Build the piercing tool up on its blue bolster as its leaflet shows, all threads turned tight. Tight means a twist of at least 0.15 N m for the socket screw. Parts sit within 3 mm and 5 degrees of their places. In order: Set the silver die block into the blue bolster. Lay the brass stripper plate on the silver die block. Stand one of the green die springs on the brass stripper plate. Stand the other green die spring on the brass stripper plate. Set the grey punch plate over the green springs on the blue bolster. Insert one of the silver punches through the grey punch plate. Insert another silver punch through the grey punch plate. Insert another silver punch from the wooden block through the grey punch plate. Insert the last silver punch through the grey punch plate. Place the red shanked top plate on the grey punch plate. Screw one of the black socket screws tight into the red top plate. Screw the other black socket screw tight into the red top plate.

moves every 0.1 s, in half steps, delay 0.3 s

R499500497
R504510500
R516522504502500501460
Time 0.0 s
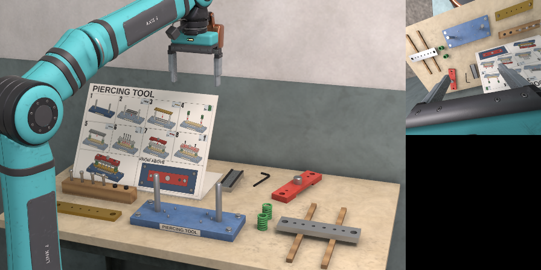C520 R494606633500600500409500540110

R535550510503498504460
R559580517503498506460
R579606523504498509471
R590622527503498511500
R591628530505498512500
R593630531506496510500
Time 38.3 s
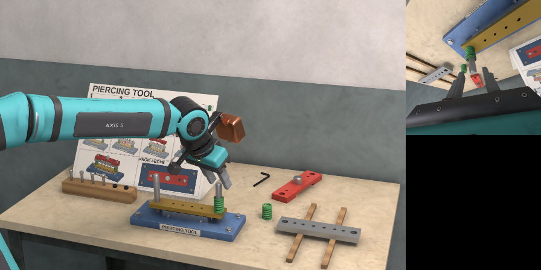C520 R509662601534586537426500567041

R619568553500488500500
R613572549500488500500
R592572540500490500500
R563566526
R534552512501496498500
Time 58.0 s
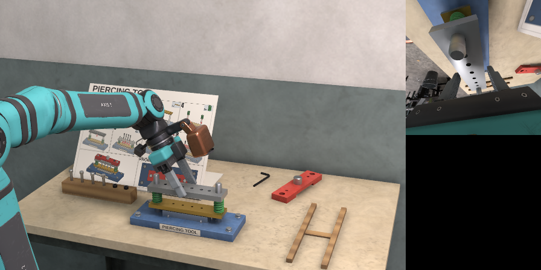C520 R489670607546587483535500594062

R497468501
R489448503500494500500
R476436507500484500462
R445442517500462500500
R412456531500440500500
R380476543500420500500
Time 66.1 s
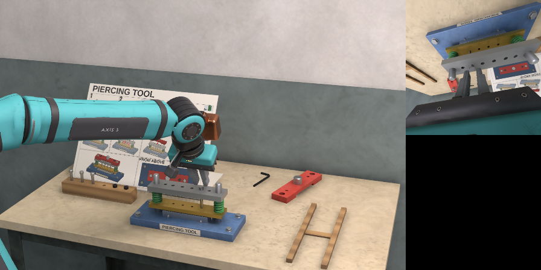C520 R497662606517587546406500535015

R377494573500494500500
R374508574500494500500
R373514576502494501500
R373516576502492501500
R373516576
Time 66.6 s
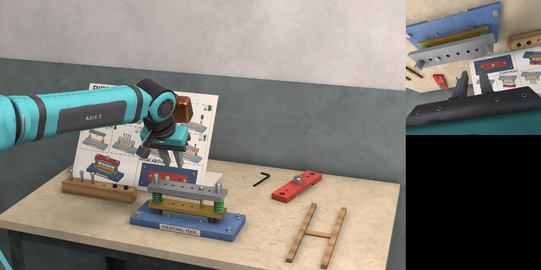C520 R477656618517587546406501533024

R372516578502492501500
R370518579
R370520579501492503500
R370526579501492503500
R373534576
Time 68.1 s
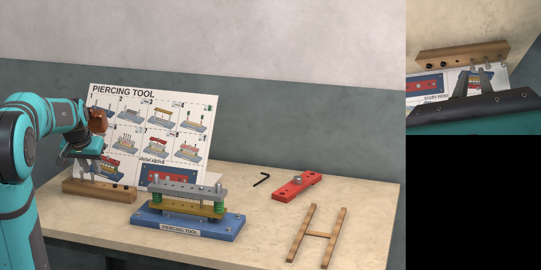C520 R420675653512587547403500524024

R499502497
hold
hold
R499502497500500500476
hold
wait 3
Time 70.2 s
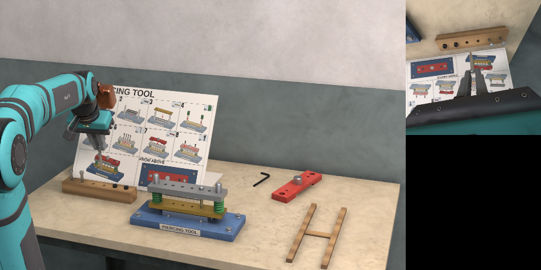C520 R429655650511588547403500524011

R638472433501508498500
R630474421499508497500
R625474411
R618474403499506497500
R613476396498506499500
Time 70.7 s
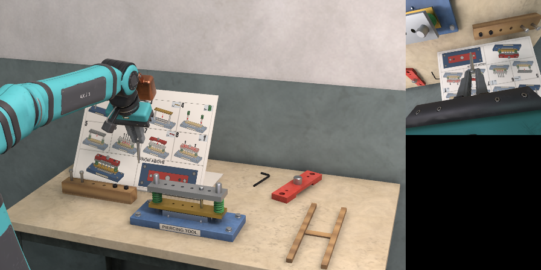C520 R458647639513587547404499529011

R605486393498508499500
R597500396498508499500
R577524415
R557544438
R534550464498502499500
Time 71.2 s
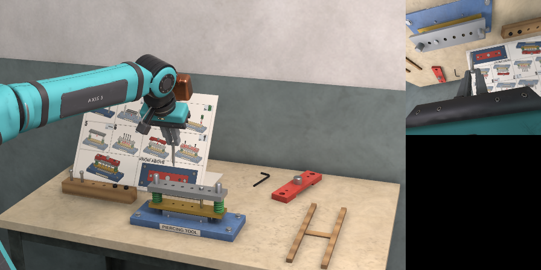C520 R482642618516587546406499533011

R517544482
R505528491
hold
R499506497
hold
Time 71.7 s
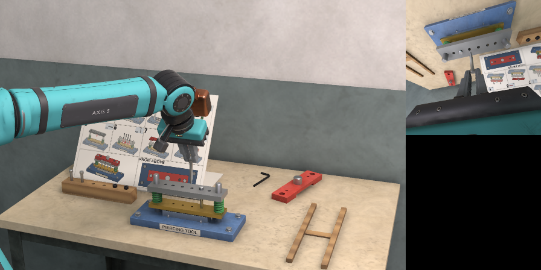C520 R491649608517587546406500535011

hold
R500502500
R500506500
R500514500
R500524500
R500532500
R500544500
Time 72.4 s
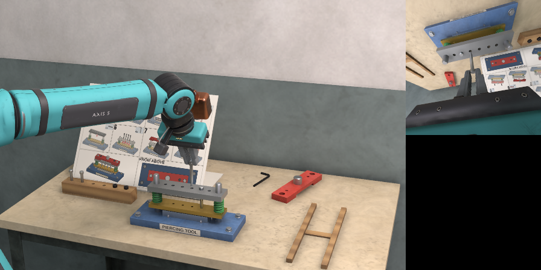C520 R491651608517587545406500535011

R498556499
R499560497
R499552497
R499542497
R498530499
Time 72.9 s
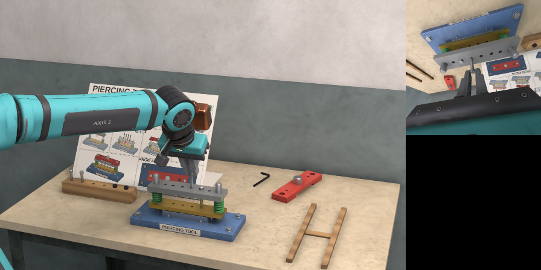C520 R491658608517587545406500535011

R500522500
hold
hold
hold
R498502499500500500510
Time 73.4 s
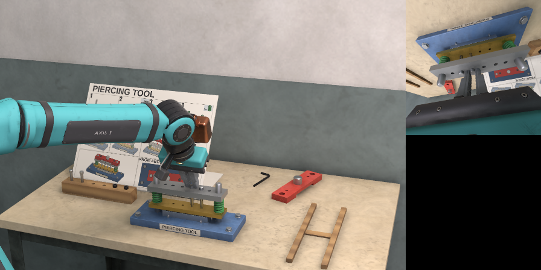C520 R491666608517587546406500535011

R498502499500500500505
hold
hold
R501494498
R500478500
R490460506
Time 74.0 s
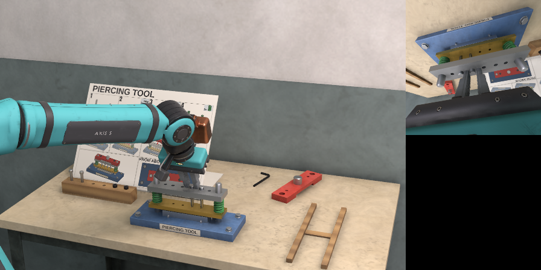C520 R491666608517587546406500535016

R472444517
R442444534500496500508
R409458553500494500500
R385478567500492500500
R374498574502492501500
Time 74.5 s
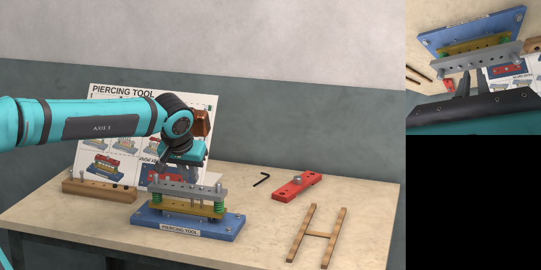C520 R490661609517587546406500535016

R371508575502490501500
R370514577502490501500
R370516577502490501500
R369518580502490501500
R366518581501490503500
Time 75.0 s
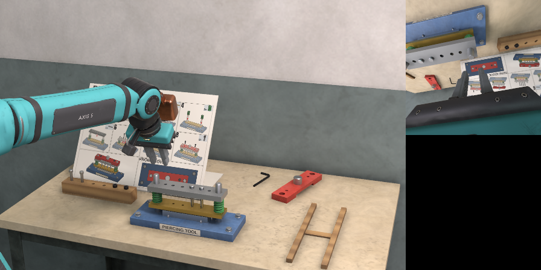C520 R468656622515587546405501531024

R364518580501490503500
R364520580501490503500
R364528580502490501500
R370536577502490501500
R386552569502492501500
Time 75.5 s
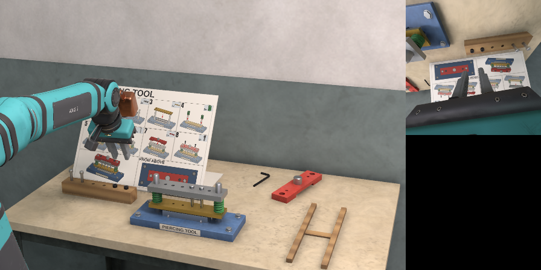C520 R440658639512587547403501524024

R411562553501492503500
R442568534
R471564516
R488554505
R496538500
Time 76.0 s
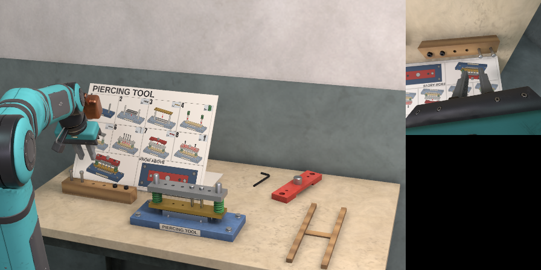C520 R415666654510587548402501518024

hold
R498510499500500500500
hold
hold
hold
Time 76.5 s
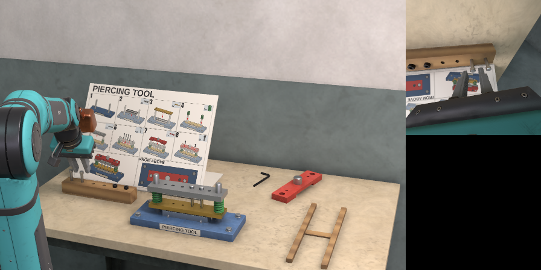C520 R412676656508587548401500517024

R501500498500500500476
hold
hold
hold
hold
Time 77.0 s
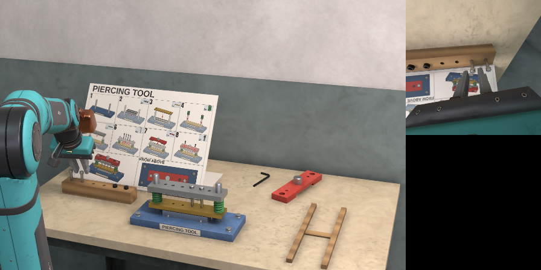C520 R412676656508587548401500517012

R498502499
R498496499
R498482499
R501460498
R501434498
R510416494
R532406488500502500500
R563410478500504500500
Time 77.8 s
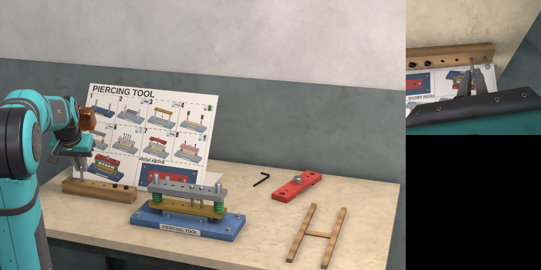C520 R412674657508587548401500517011

R598424468500508500500
R623440460500508500500
R638456453501510498500
R642464446501510498500
R642472437499510497500
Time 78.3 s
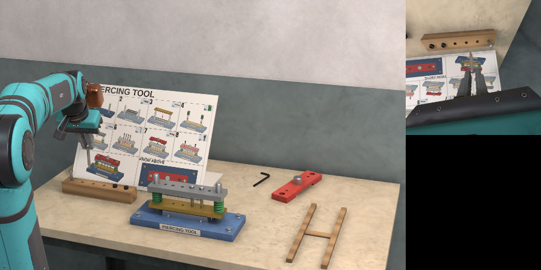C520 R418657654508587548402500518011

R638474428499510497500
R632474418499510497500
R627472408499510497500
R620474400499510497500
R614480394498510499500
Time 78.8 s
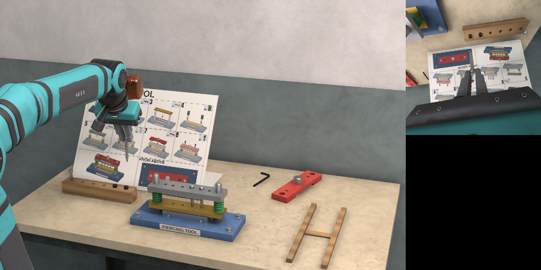C520 R449647642512587547403499525011

R606490392498510499500
R595508399498510499500
R575530418498508499500
R553546442499506497500
R529548468
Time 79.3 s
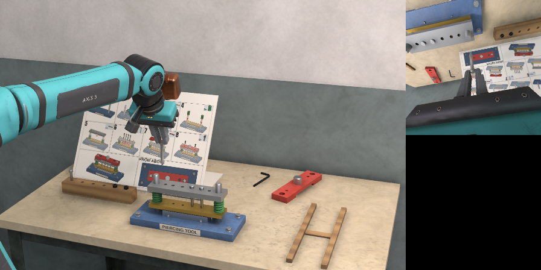C520 R472642624515587547405499531011

R512540486
R503524495
R501512498
hold
hold
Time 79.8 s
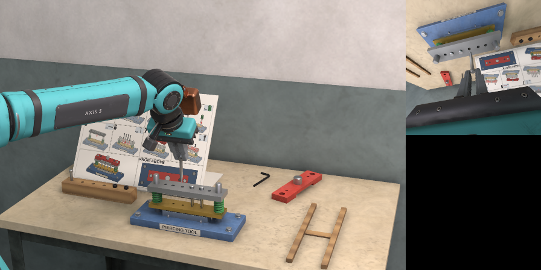C520 R485648610517587546406500535011

R500510500
R500518500
R500530500
R499538497
R499552497
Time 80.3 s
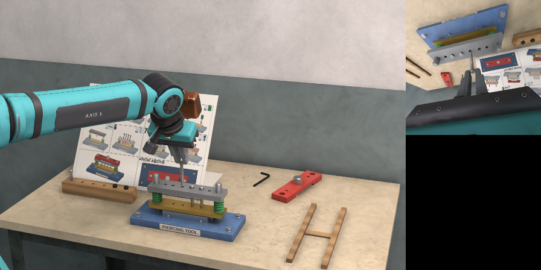C520 R485651610518587546406501535011

R499560497
R500558500
R500548500
R500536500
R498526499
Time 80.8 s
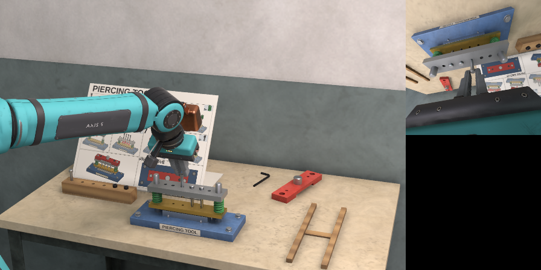C520 R485660610518587546406500535011

hold
hold
hold
R500504500499500502510
R500504500499500502505
